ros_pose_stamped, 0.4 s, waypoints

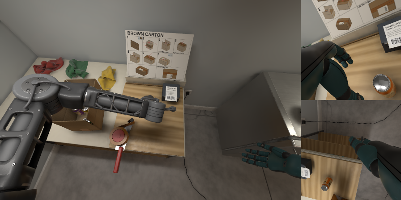R 349 -333 1127, 42 85 -31, -6 -32 -95, 30, tips 56 103 75, 27 143 97, 5 153 102, -18 145 97. L 492 57 980, -3 -1 -100, -89 -45 4, 74, tips 15 -2 125, 24 -91 125, 7 -91 125, -10 -40 66. Base. Head 10 62. Camera 223 11 1594, 46 8 -88, 17 -98 0
right_pose: {position: {x: 0.3491, y: -0.3327, z: 1.1269}, orientation: {x: -0.796, y: 0.151, z: -0.158, w: 0.565}}
right_gripper: {position: 0.0296}
right_thumb: {thumb_x: 0.0557, thumb_y: 0.1034, thumb_z: 0.0749}
right_index: {index_x: 0.0265, index_y: 0.1429, index_z: 0.0968}
right_middle: {middle_x: 0.0047, middle_y: 0.1531, middle_z: 0.1017}
right_ring: {ring_x: -0.0179, ring_y: 0.1449, ring_z: 0.0971}
left_pose: {position: {x: 0.4918, y: 0.0565, z: 0.9799}, orientation: {x: 0.852, y: -0.523, z: -0.010, w: 0.014}}
left_gripper: {position: 0.0738}
left_thumb: {thumb_x: 0.0145, thumb_y: -0.0024, thumb_z: 0.1245}
left_index: {index_x: 0.0235, index_y: -0.0913, index_z: 0.1254}
left_middle: {middle_x: 0.0065, middle_y: -0.0911, middle_z: 0.1253}
left_ring: {ring_x: -0.0101, ring_y: -0.0401, ring_z: 0.0660}
base: {forward: 0.0000, left: 0.0000, turn_left: 0.000}
head: {pan: 0.174, tilt: 1.082}

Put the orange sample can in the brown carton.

right_pose: {position: {x: 0.3492, y: -0.3327, z: 1.1277}, orientation: {x: -0.795, y: 0.151, z: -0.158, w: 0.566}}
right_gripper: {position: 0.0293}
right_thumb: {thumb_x: 0.0563, thumb_y: 0.1030, thumb_z: 0.0750}
right_index: {index_x: 0.0264, index_y: 0.1424, index_z: 0.0972}
right_ring: {ring_x: -0.0179, ring_y: 0.1455, ring_z: 0.0973}
left_pose: {position: {x: 0.5000, y: 0.0112, z: 0.9409}, orientation: {x: 0.861, y: -0.509, z: 0.003, w: 0.001}}
left_thumb: {thumb_x: 0.0146, thumb_y: -0.0023, thumb_z: 0.1245}
left_index: {index_x: 0.0235, index_y: -0.0914, index_z: 0.1254}
left_middle: {middle_x: 0.0065, middle_y: -0.0913, middle_z: 0.1253}
left_ring: {ring_x: -0.0101, ring_y: -0.0399, ring_z: 0.0657}
base: {forward: 0.0000, left: 0.0001, turn_left: 0.000}
